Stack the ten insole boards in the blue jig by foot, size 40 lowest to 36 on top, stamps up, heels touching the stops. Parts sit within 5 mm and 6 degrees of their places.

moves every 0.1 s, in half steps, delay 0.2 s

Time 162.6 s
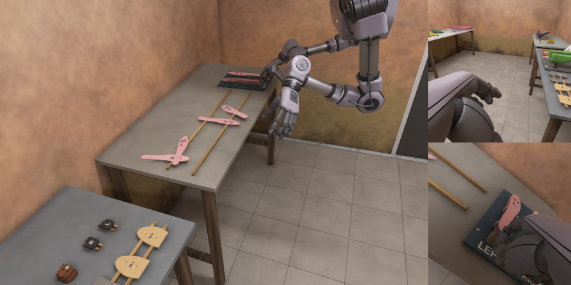C536 R568694667500600500409500541000t533578595i527611621m505540564r489538559l473536554e669631644 L534643471440579488488505599096t515512623i526395624m505394625r484394622l460398603e632645505

R500480500
R500470500
R500468500
R501474498
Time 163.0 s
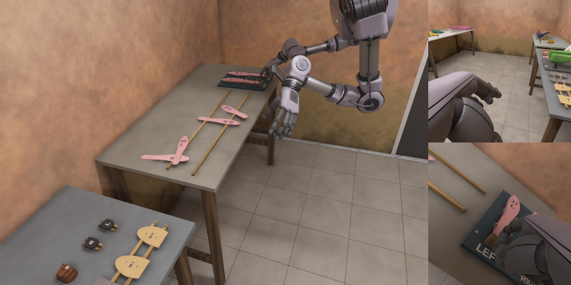C536 R567691667500600500409500541000t533578595i526610621m505540564r489538559l473536554e670629647 L534643471440579488488505599096t515512623i526395624m505394625r484394622l460398603e632645505

R501486498
hold
hold
hold
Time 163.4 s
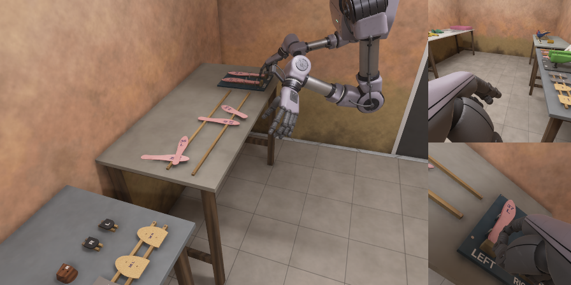C536 R568687667500600500409500541000t533578595i526610621m505540564r489538559l473536554e671627649 L534643471440579488488505599096t515512623i526395624m505394625r484394622l460398603e632645505

hold
hold
R498500499
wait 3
R490504505
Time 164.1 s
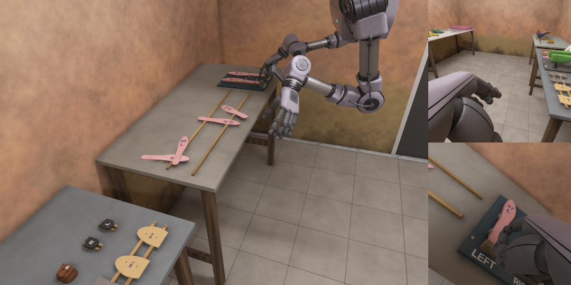C536 R567687667500600500409500541000t533578595i526610621m505540564r489538559l473536554e671628649 L534643471440579488488505599096t515512623i526395624m505394625r484394622l460398603e632645505

R478508513
R463516520
R452522525500498500500
R448524525
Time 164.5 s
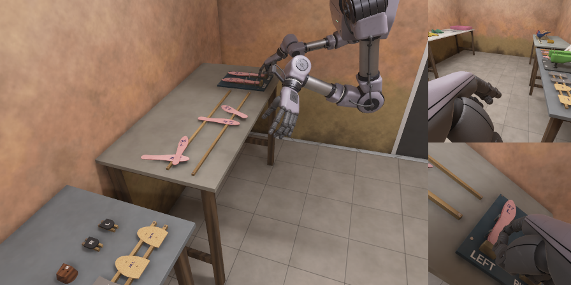C536 R565688668500600500409500541000t533578595i526610621m505540564r489538559l473536554e666630649 L534643471440579488488505599096t515512623i526395624m505394625r484394622l460398603e632645505

R456524523
R470526515
R486524508
R496518502
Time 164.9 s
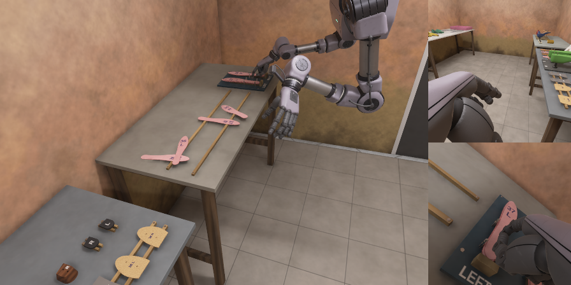C536 R555693673500600500408500540000t533578595i526610621m505540564r489538559l473536554e656636647 L534643471440579488488505599096t515512623i526395624m505394625r484394622l460398603e632645506

R500512500
R504504498
R507500497
R509500496
